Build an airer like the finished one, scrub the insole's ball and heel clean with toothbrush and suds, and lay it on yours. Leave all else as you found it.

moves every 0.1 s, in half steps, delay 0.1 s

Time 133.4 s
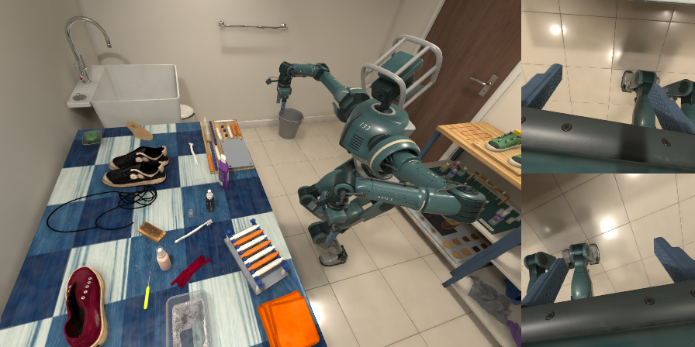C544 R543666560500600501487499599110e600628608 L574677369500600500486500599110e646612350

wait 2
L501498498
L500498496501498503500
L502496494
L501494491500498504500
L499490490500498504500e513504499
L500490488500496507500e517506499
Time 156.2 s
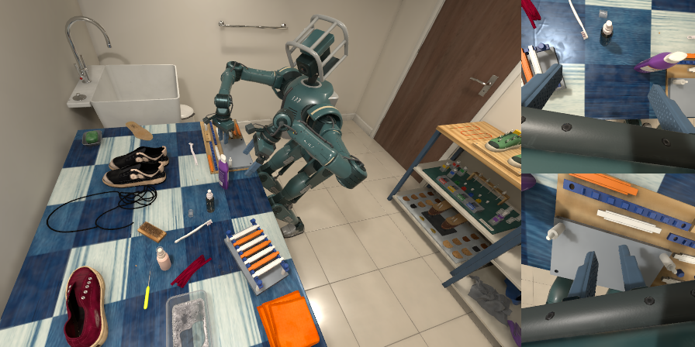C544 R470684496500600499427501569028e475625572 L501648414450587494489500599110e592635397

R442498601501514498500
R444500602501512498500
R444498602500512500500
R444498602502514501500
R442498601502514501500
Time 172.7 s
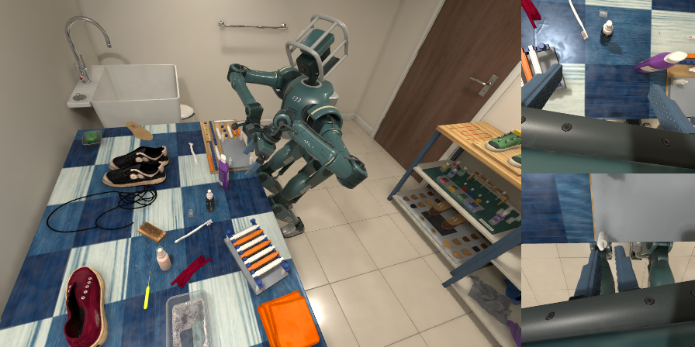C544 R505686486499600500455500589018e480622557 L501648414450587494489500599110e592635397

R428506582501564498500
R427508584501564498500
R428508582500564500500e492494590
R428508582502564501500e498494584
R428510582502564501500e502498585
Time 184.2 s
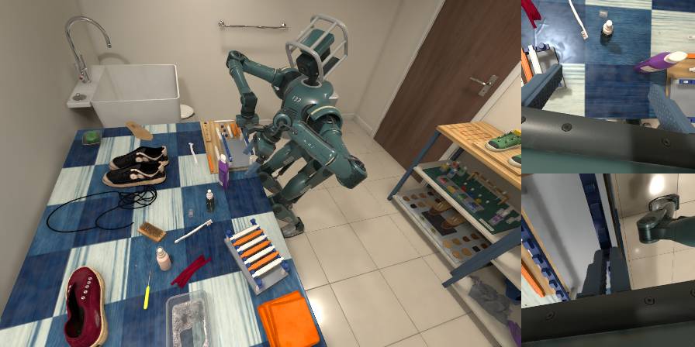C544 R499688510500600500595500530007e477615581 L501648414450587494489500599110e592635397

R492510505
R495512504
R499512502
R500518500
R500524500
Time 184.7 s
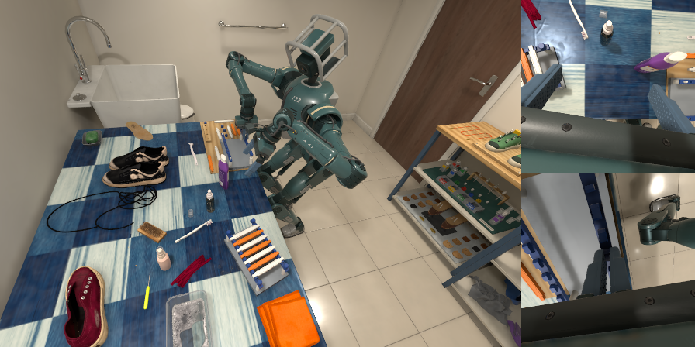C544 R499690511500600500595500530007e476617581 L501648414450587494489500599110e592635397

R500526500
R502526501
R500522500
hold
hold
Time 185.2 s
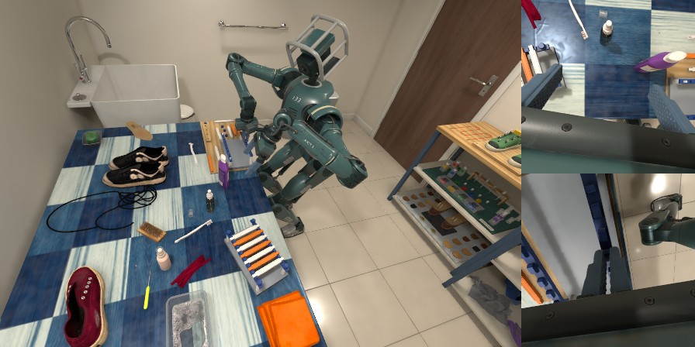C544 R499693511500600499595500530007e476619581 L501648414450587494489500599110e592635397

hold
R499508502
R499496502
R500492500
hold
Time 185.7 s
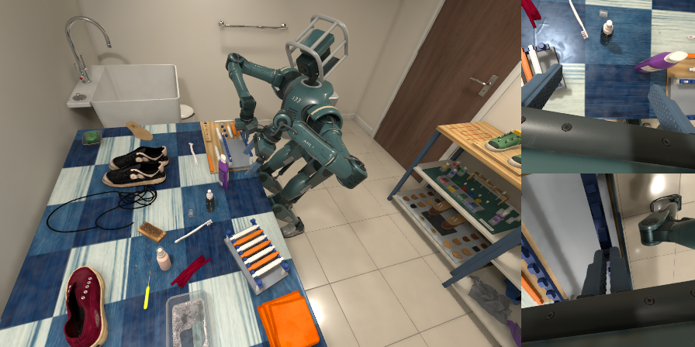C544 R498693511501600500595500530007e476619581 L501649414450587494489500599110e592635397

R500504500
R500514500
R500520500
R500518500
R500514500
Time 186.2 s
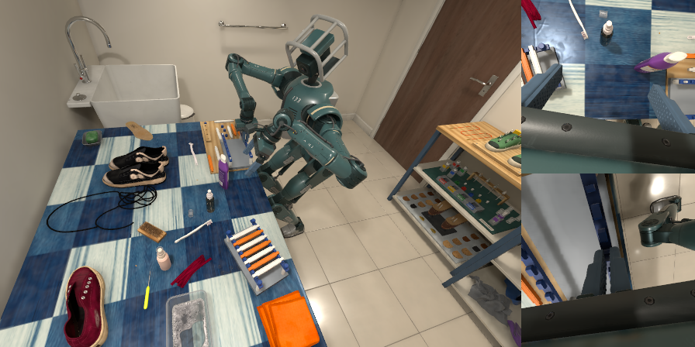C544 R499695511500600501595499530007e476619580 L501648414450587494489500599110e592635397

hold
hold
R500500500
hold
hold
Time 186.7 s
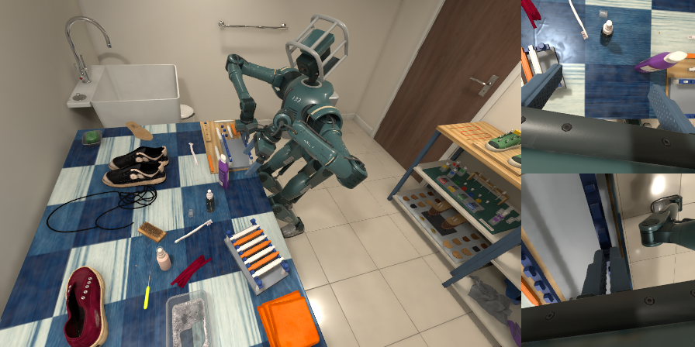C544 R499695511500600500595500530007e475620580 L501648414450587494489500599110e592635397

hold
R500500500500500500510
R500500500500500500509
hold
hold
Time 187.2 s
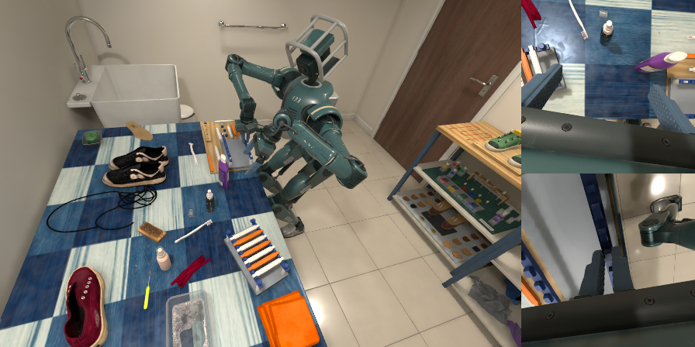C544 R499695511500600500595500530015e475620580 L501648414450587494489500599110e592635397

hold
R499476502
R496450507500500500513
R478452531
R458480561
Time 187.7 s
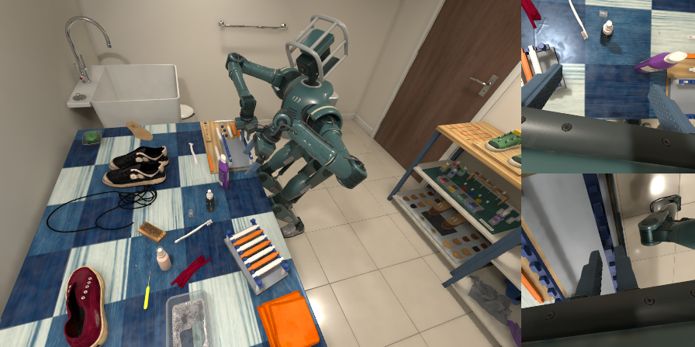C544 R498690511500600500595500530022e476617581 L501648414450587494489500599110e592635397

R445500581
R442508586
R442510586e518510595
R442512586
R441514584
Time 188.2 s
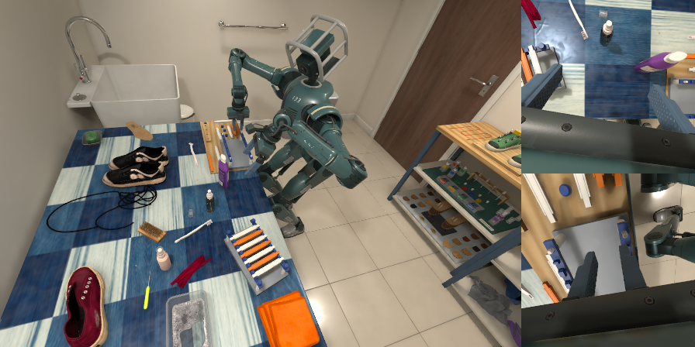C544 R485689530501600500595499530029e478619604 L501648414450587494489500599110e592635397

R441520584
R441524584501502503500
R444526583
R444526583e535514560
R445528581
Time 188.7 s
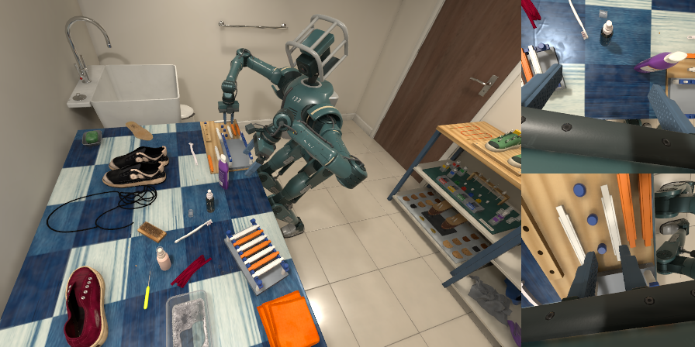C544 R470694552500600500596500529029e486625625 L501648414450587494489500599110e592635397

R455538566
R470554547
R483544522
R493520507
hold
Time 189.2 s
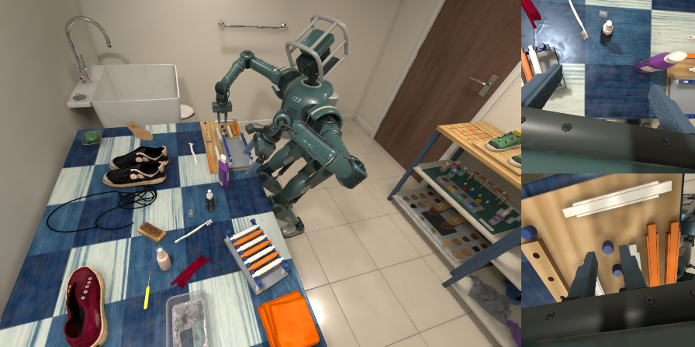C544 R460704567500600500596500529029e491630633 L501648414450587494489500599110e592635397

hold
R503512495
R504524493
R503532495
R501528498
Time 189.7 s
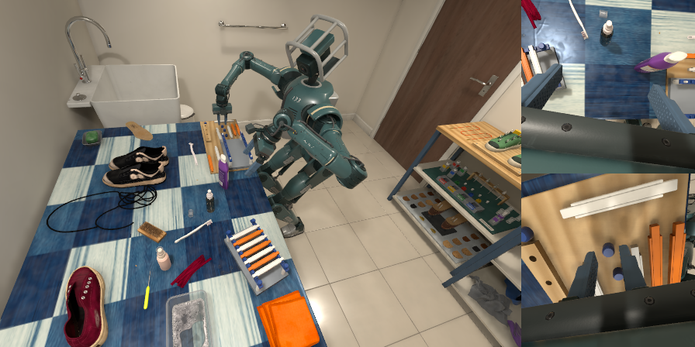C544 R460707566500600500596500529029e490631633 L501648414450587494489500599110e592635397

R500518500
hold
hold
R500498500500500500471
hold
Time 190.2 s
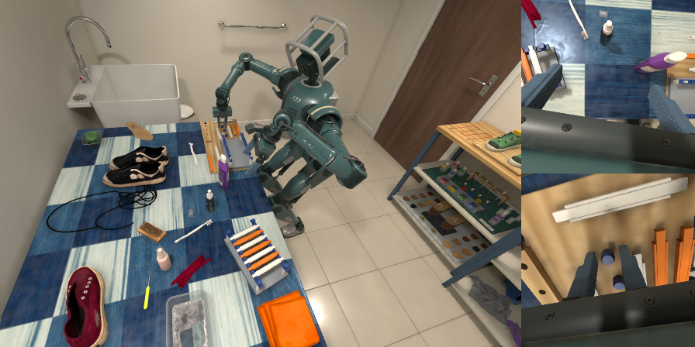C544 R460711566500600500596500529029e490632632 L501648414450587494489500599110e592635397

hold
hold
hold
hold
R501494498
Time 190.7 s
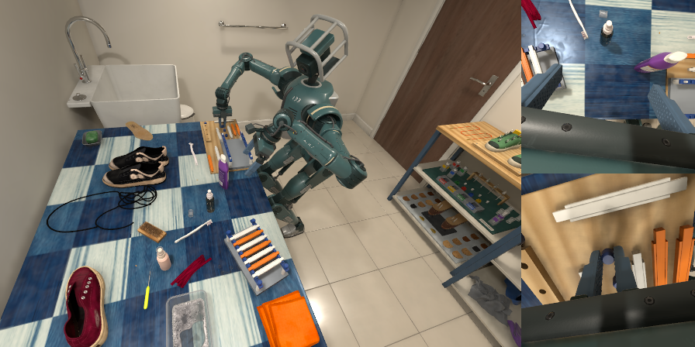C544 R460711566500600500596500529016e490632632 L501648414450587494489500599110e592635397

R502464494
R501428487
R503414466
R506422442e479460463
R511442417e465462437
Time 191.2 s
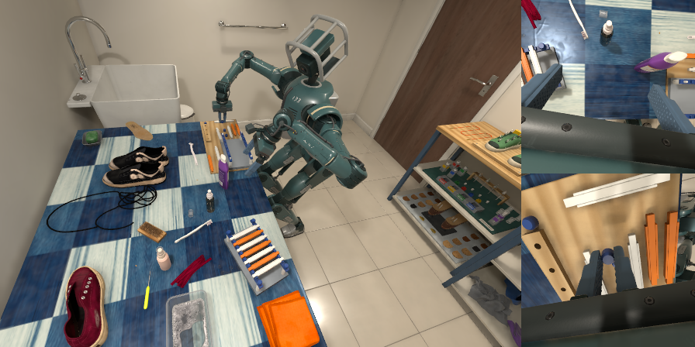C544 R461699563499600500596501529016e490628631 L501648414450587494489500599110e592635397

R513460399e458468418
R517474389e456478405
R516482387e461484401
R514498393e469490401
R513510406
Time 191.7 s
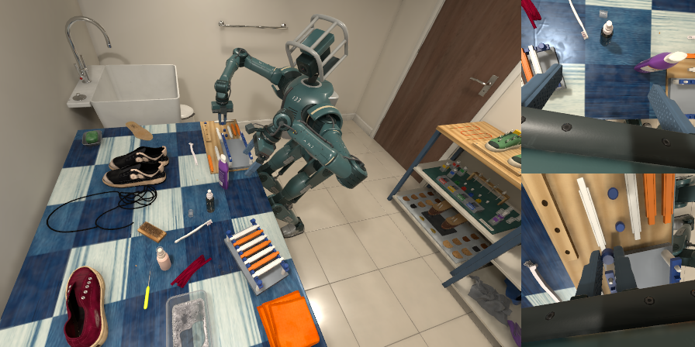C544 R464688537500600501596500529016e480621610 L501648414450587494489500599110e592635397

R508510443
R502504478
hold
hold
hold
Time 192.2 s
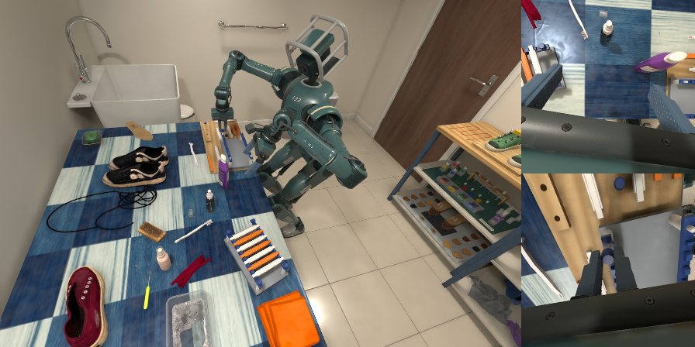C544 R466690524500600500596500529016e476620598 L501648414450587494489500599110e592635397

hold
R501504503
R500508504
R500510504
R501510503
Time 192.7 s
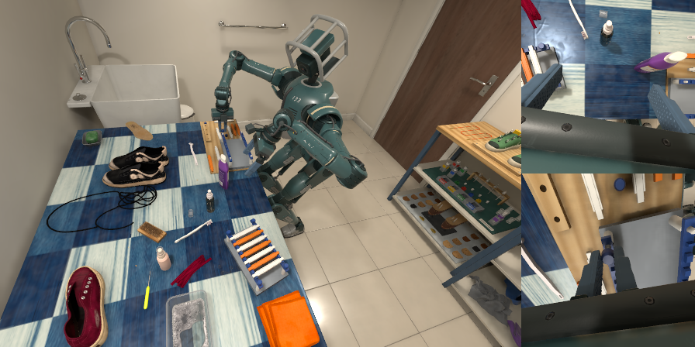C544 R466691525499600500596500529016e476621598 L501648414450587494489500599110e592635397

R502516501
R500522500
R500526500
R500526500
R502530501
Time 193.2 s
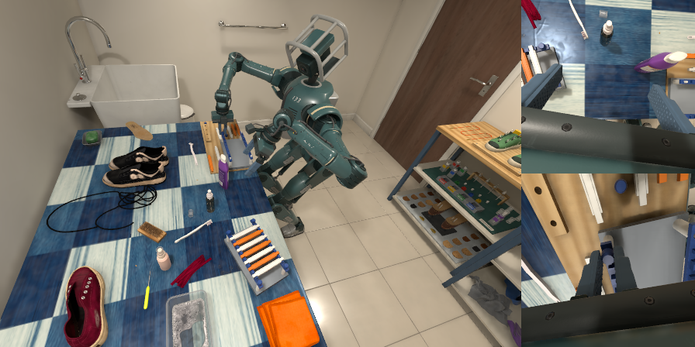C544 R466695525499600500596501529016e476623598 L501648414450587494489500599110e592635397

R501536503
R501536503
hold
hold
hold
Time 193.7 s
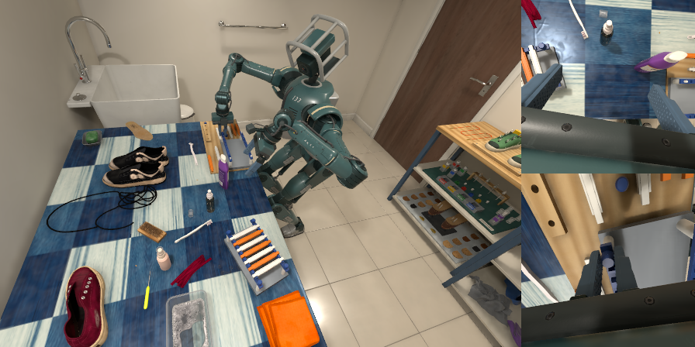C544 R466697524499600499596501529016e476624598 L501648414450587494489500599110e592635397

R501512503
R501504503501500498510
R501502503
hold
hold
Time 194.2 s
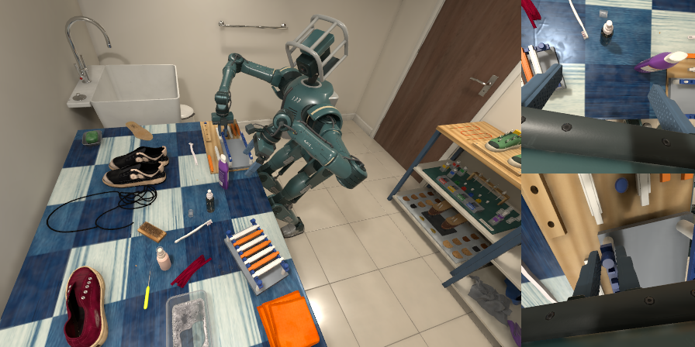C544 R466697525500600500596500529025e476624598 L501649414450587494489500599110e592635397

R500492500
R499462502
R500432504500496500503
R502442511500474500500
R504472519500450500500
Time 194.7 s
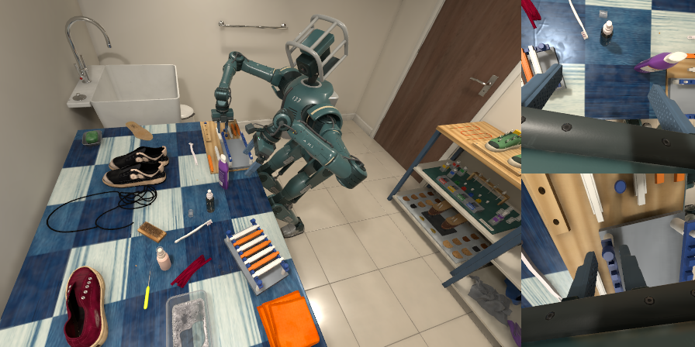C544 R466690525500600500595500530029e476621599 L501648414450587494489500599110e592635397

R504496527500436500500
R504504527500430500500e505504525
R505512529500428500500e505508525
R503514528500430500500e505510525
R505518529500430500500e506514528
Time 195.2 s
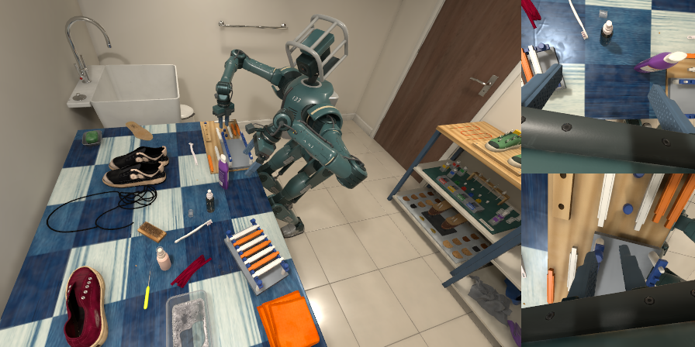C544 R467687531500600500566500575029e478621606 L501648414450587494489500599110e592635397

R505518529500428500500
R505522529500428500500
R505524529500430500500
R505526525502430501500
R505530522502432501500
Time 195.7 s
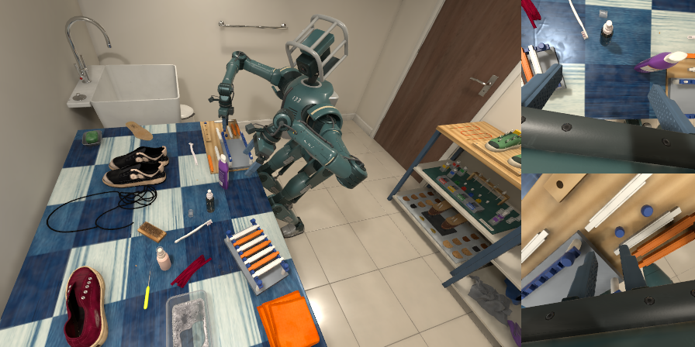C544 R468692539500600500508500600029e480626613 L501648414450587494489500599110e592635397

R502548518500450500500e503518514
R502562516500470500500
R502546511500486500500
hold
hold
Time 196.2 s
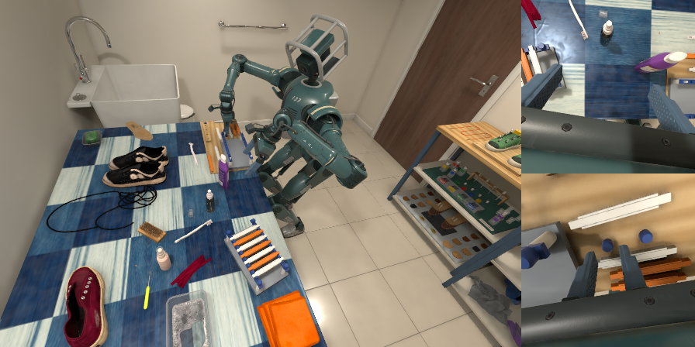C544 R469704543500600500470500595029e480631616 L501648414450587494489500599110e592635397

R500500500
R500502500
R498514499
R499528497500502500500
R499534497
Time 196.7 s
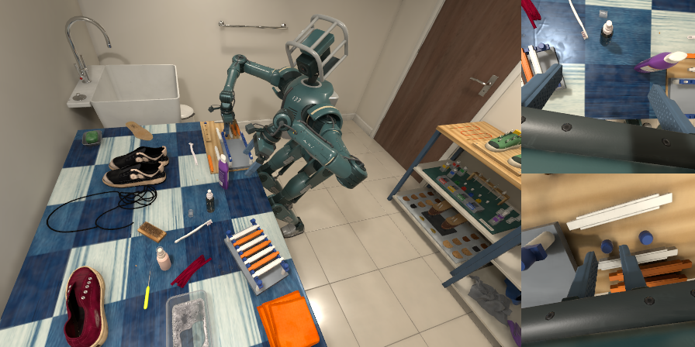C544 R469705544500600500470500595029e480631616 L501648414450587494489500599110e592635397

R500530500500500500471
R500518500
R500508500
hold
hold
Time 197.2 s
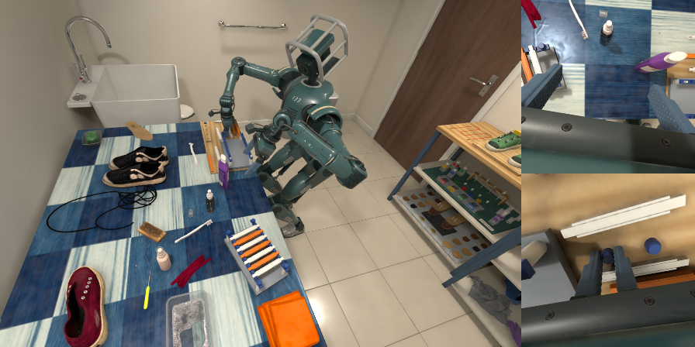C544 R469711543500600500470500595016e480634615 L501648414450587494489500599110e592635397

hold
R500496500
R500466496
R501434491
R504418479
